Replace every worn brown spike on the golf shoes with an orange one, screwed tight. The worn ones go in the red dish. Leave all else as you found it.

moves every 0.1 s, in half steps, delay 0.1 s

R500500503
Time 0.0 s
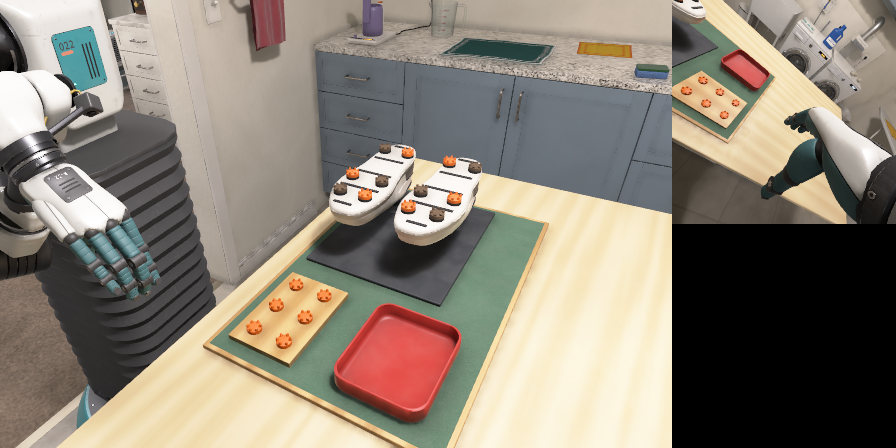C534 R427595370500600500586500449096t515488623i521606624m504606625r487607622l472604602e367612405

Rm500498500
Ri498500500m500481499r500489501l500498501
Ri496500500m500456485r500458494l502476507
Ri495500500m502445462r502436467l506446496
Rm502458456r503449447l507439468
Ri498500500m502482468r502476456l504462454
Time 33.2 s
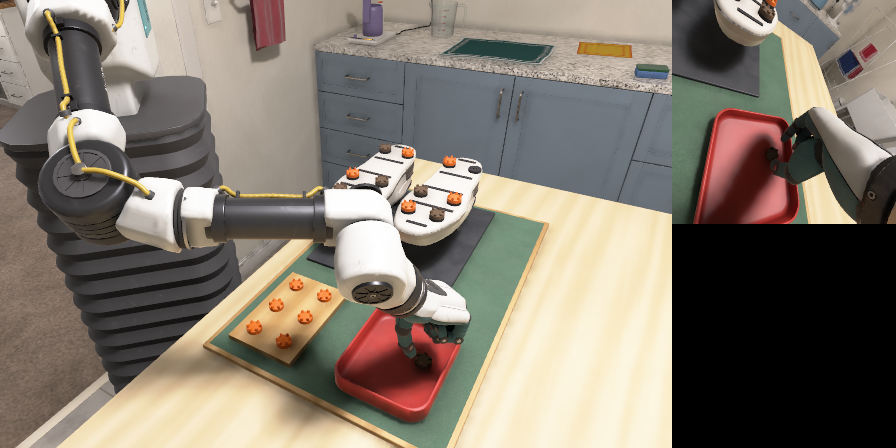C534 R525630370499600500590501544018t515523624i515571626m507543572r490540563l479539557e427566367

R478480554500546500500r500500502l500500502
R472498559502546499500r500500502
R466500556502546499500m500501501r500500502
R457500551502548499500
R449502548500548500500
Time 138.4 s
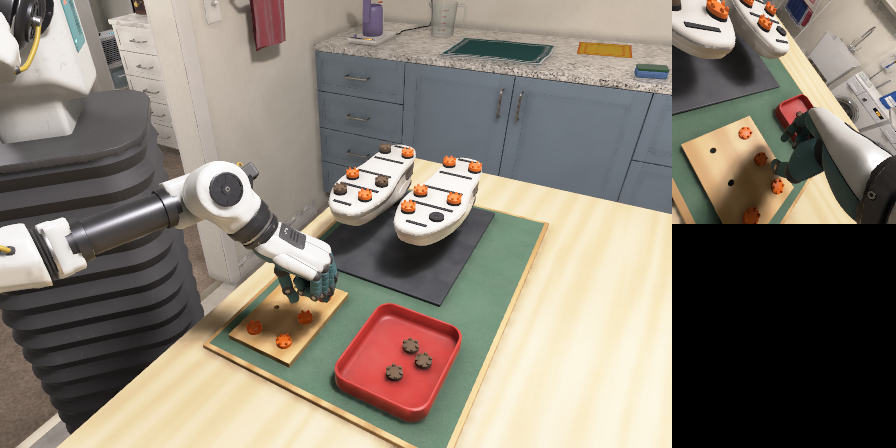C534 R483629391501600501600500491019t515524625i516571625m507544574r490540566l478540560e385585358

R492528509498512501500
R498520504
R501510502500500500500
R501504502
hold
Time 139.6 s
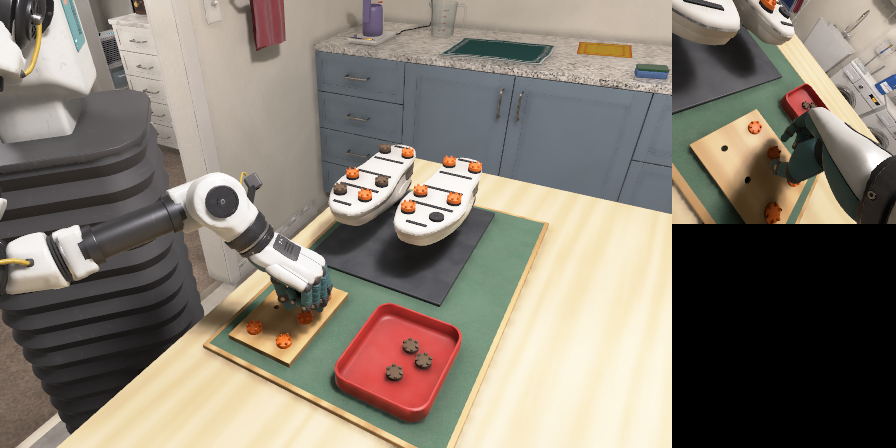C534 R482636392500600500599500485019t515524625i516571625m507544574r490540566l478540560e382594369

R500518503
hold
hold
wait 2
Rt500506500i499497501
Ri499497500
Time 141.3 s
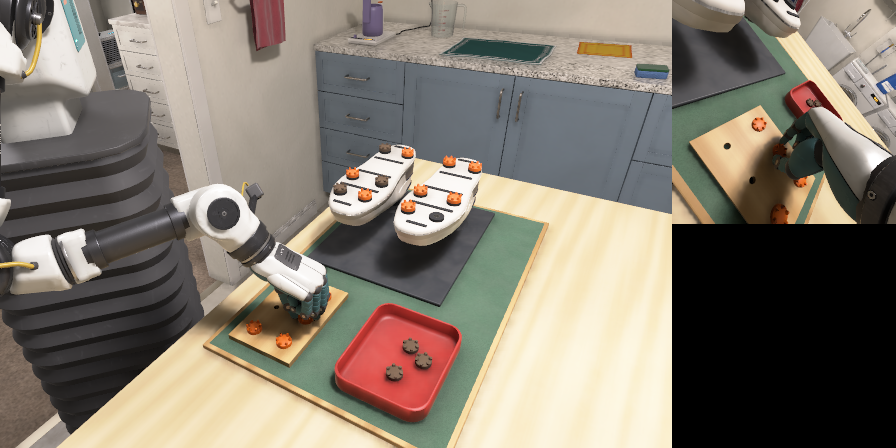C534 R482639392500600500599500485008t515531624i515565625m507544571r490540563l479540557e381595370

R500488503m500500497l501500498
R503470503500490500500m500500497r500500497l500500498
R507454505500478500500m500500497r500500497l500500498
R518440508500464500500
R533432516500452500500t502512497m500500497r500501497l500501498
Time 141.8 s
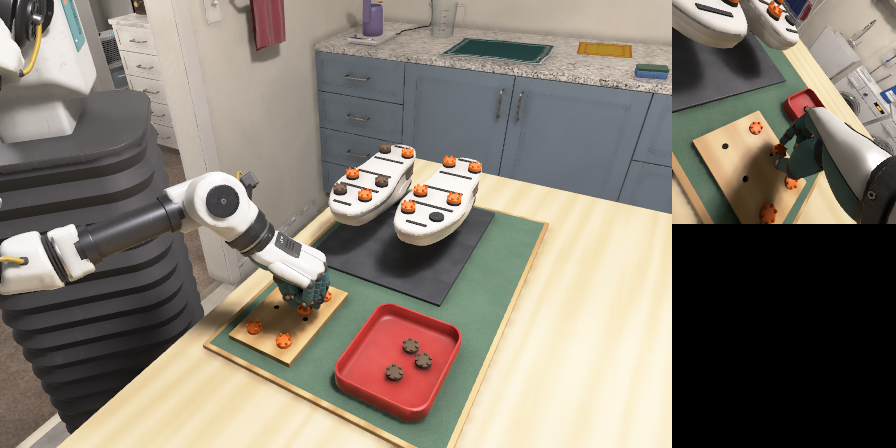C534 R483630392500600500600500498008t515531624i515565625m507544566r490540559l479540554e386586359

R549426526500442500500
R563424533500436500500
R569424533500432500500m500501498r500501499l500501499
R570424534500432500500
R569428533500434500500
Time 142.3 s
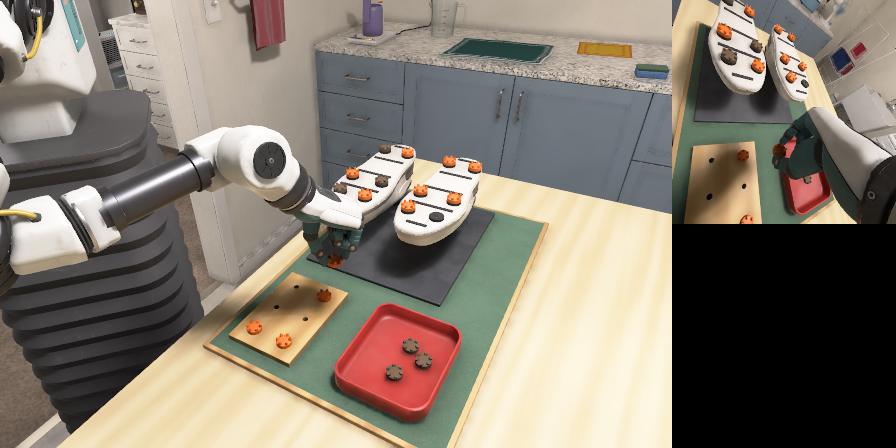C534 R498611399500600499586501551009t515531624i515564625m507545563r490541557l478541552e407572349

R568434536500436500500r499501499l500501499
R571448536500436500500
R574460539502438499500
R578474541502440499500
R580486539500442500500
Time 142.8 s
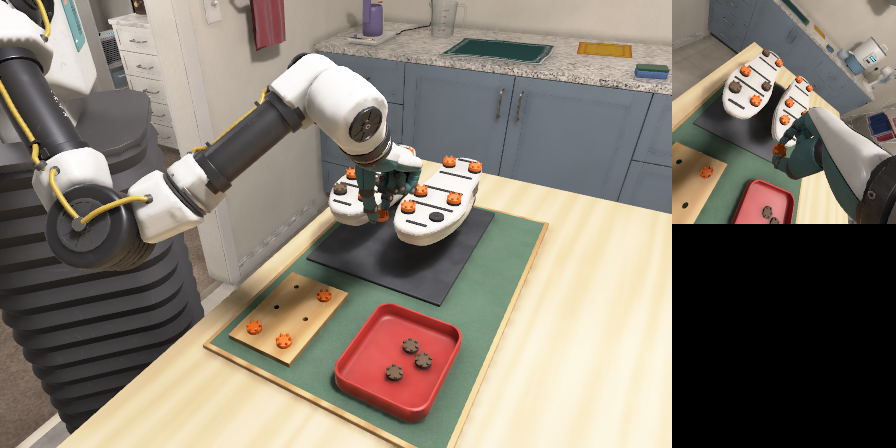C534 R516599408500600500547500588009t515531624i515564625m507545563r490542556l478542551e435581374

R577494539499444498500
R567500534499452498500
R558502529499458498500
R549504523499462498500
R541510520499468498500
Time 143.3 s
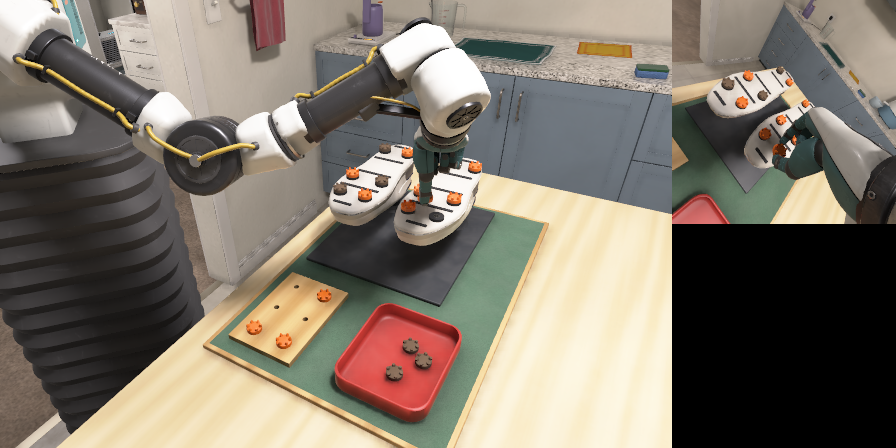C534 R533599416500600500507500600009t515531624i515564625m507545563r490542556l478542551e458567400

R527516516499476498500
R512516511499486498500
R501512502
R497508500
R497504500
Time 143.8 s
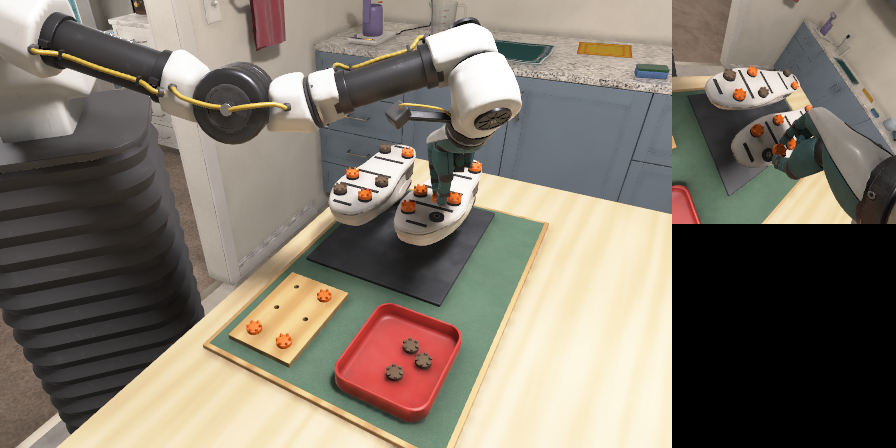C534 R537602418500600500496500600009t515531624i515564625m507545563r490542556l478542551e464557406

hold
hold
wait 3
R496500501
hold
hold
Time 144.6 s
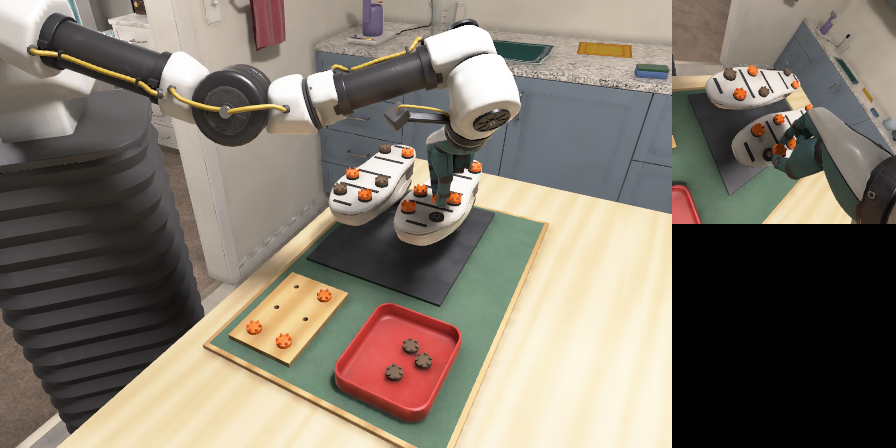C534 R537602418500600500496500600009t515531624i515564625m507545563r490542556l478542551e464558406

hold
R497508500
R497514500
R497524500
R496528501
R496524501
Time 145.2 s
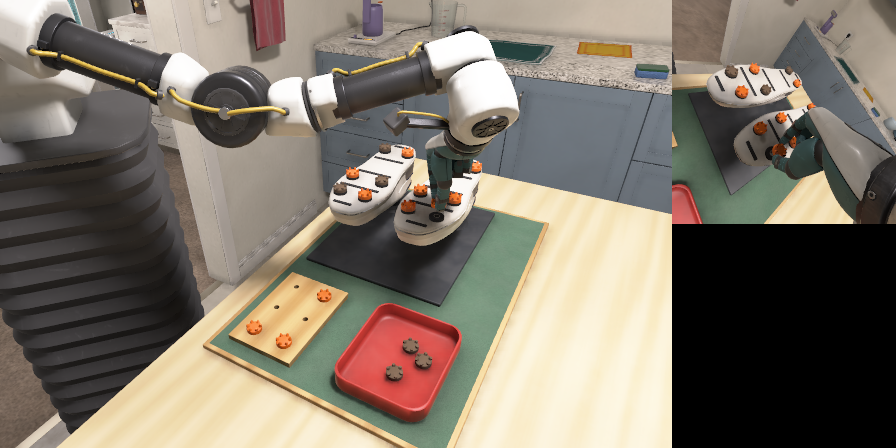C534 R537605417500600500496500600009t515531624i515564625m507545563r490542556l478542551e464558406

R497514503
R498504501500500500500
hold
hold
R498502501500522500500
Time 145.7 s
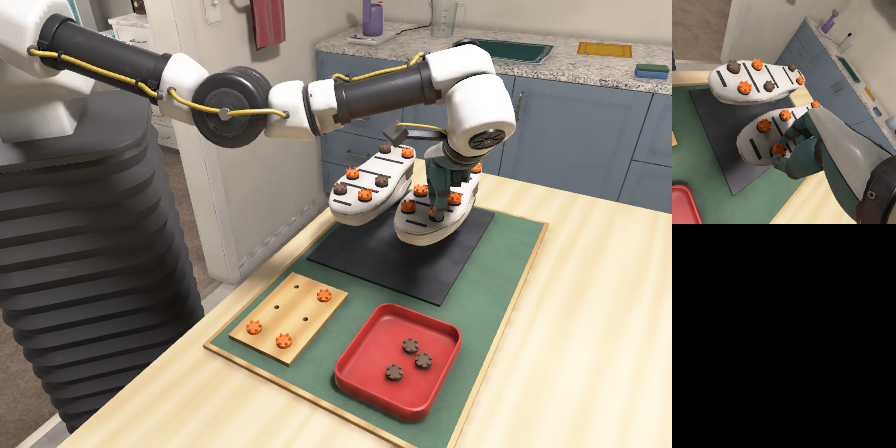C534 R537607418500600500496500600009t516531625i515564625m507545563r490542556l478542551e464558406

R498502501500542500500
R496502501500554500500
R498502501500570500500
R498502501500586500500
R497502503500598500500
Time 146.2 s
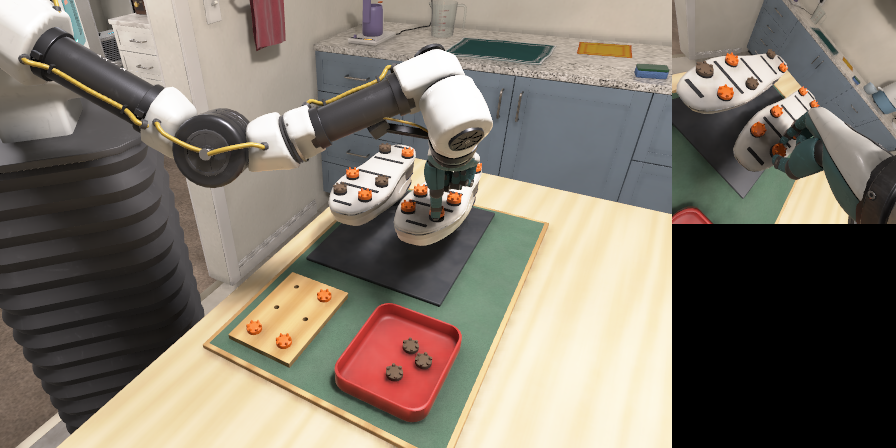C534 R537607418499600500539500592009t516531625i515564625m507545563r490542556l478542551e452577400

R497502503500606500500
R497502503500614500500
R498502501499618498500
R500502503499618498500
R500502503498616501500
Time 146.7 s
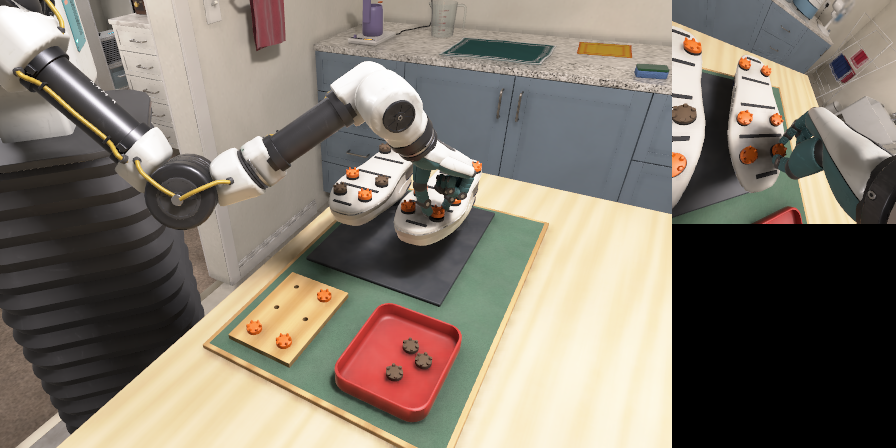C534 R537608418500600500598500522009t516531625i515565625m507545563r490542556l478542551e440591410

R498502501498614501500
R498502501498614501500
R498500501498616501500
R498500501498616501500
R498500501497612500500
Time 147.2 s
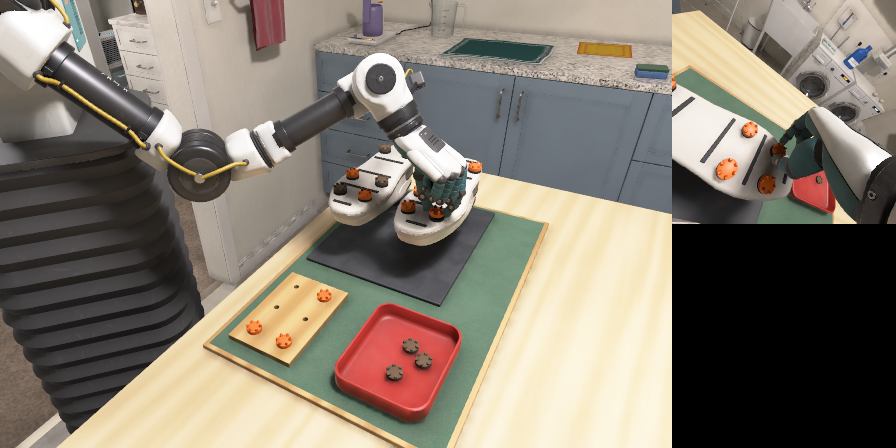C534 R537608418500600501571501430009t516531625i515565625m507545563r490542556l478542551e445585430

R498498501497604500500
R498498501498596501500
R498498501500578500500
R498496501500564500500
R497496500500552500500
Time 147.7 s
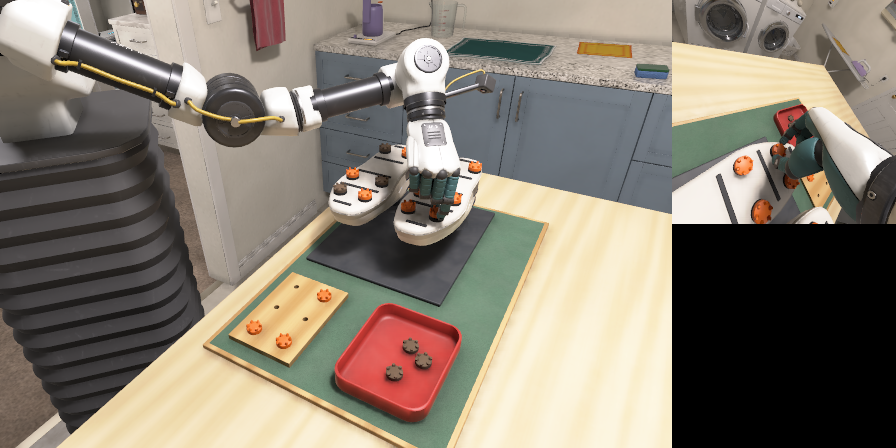C534 R537608418500600500498500400009t515531625i515565625m507545563r490542556l478542551e459564436

R496496501500534500500
hold
hold
hold
R496500501
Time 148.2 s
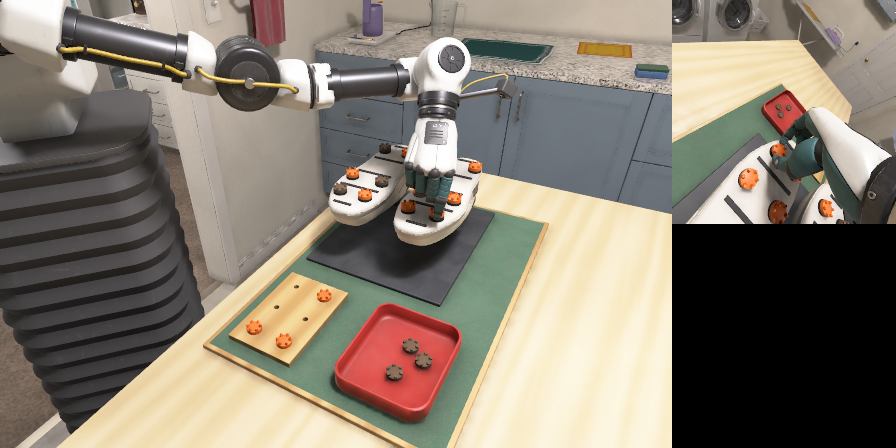C534 R537607418500600500478500402009t516531625i515565625m507545563r490542556l478542551e462557437

hold
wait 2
R497498503t500508498i501493498
R498498501500496500500t500501500i500499500
R498498501500478500500t500498500i500502500
R496500501500460500500t500496500i500503500
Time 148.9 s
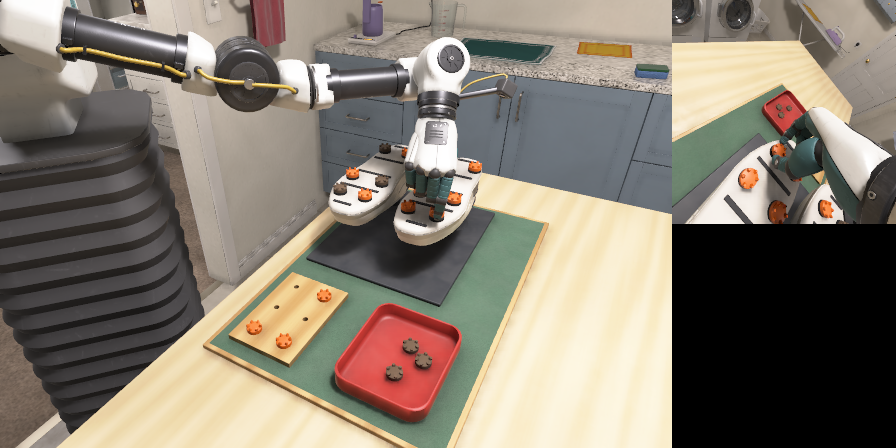C534 R537607418500600500483500401011t516529625i515566626m507545563r490542556l478542551e461559436

R494502502499446498500t500496500i500504500
R496504501499432498500
R496504501500416500500t500497500i500501500m500499503r500499502l501499502
R497504500500402500500m500499506r500499503l500499502
R497504500500392500500r500498507l501498505
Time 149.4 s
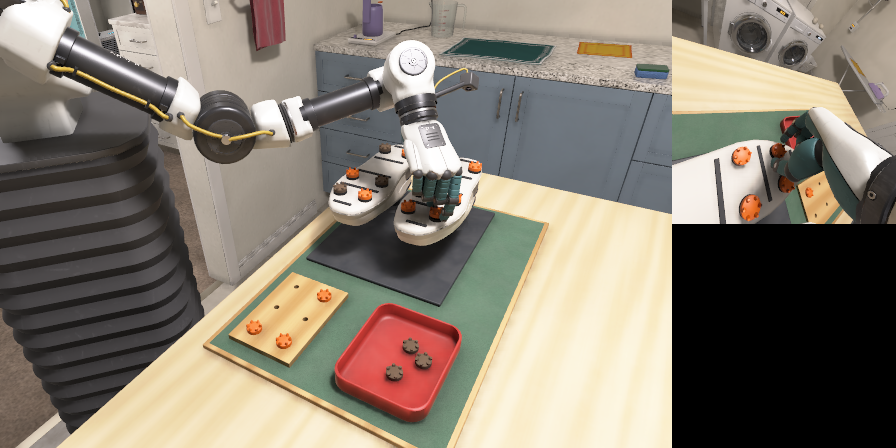C534 R537608418500600500545500411017t516525625i515569626m507544566r490541557l478541552e448581432

R497504500500388500500m499500506l501497504
R498502501500386500500m499500506l501498505
R498502501502384499500r500500502l500499504
R498500501502384499500t499500500r500500502l500500502
R498500501502384499500r500500502l500500502
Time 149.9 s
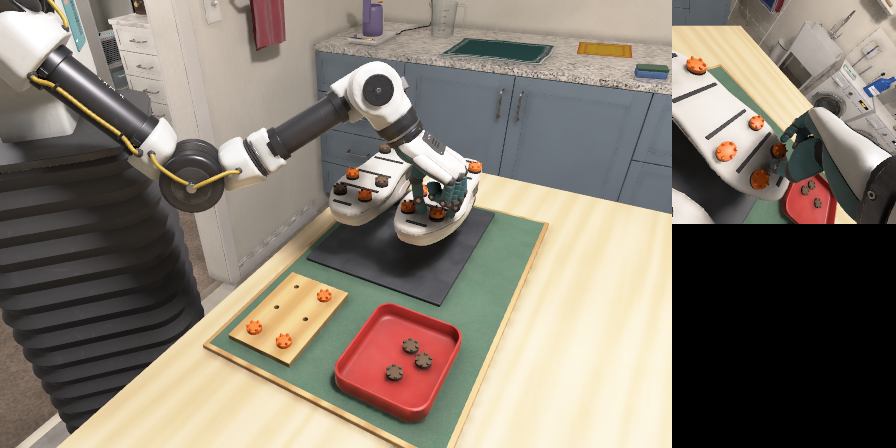C534 R537609418499600500599501489017t516524625i516569626m506544573r490540564l478539559e439591415

R498500501500384500500m500500501r500500502
R498500501500386500500
R498498501503384500500
R498500501503390500500
R500498500503396500500
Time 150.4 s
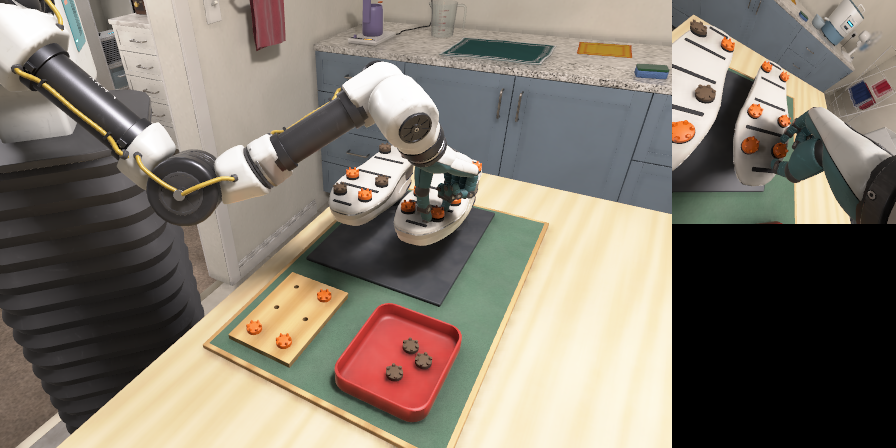C534 R537609418500600499563500578017t515524625i516569626m506543574r490540566l478539560e447582399

R500500500501406502500
R500498503501422502500
R498500504500438500500
R497500503499448498500
R497498500500464500500
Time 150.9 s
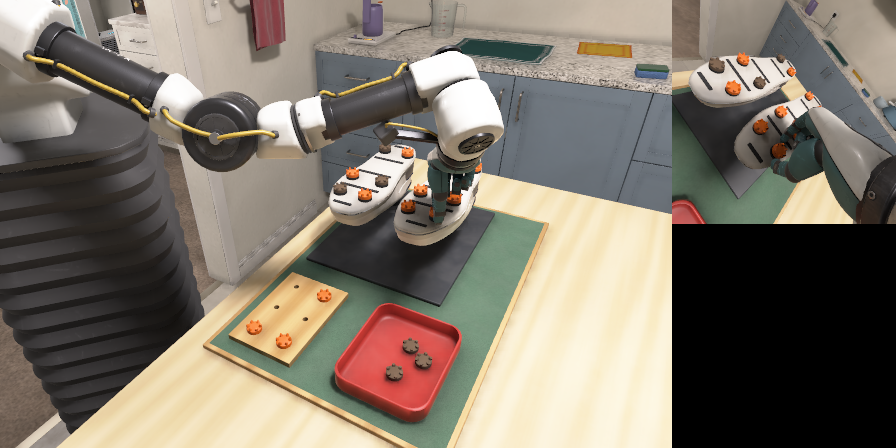C534 R537609418500600500504500600017t515524625i516569626m506543574r490540566l478539560e462562405

hold
R496500501500496500500
hold
hold
Rt500507500i499494500
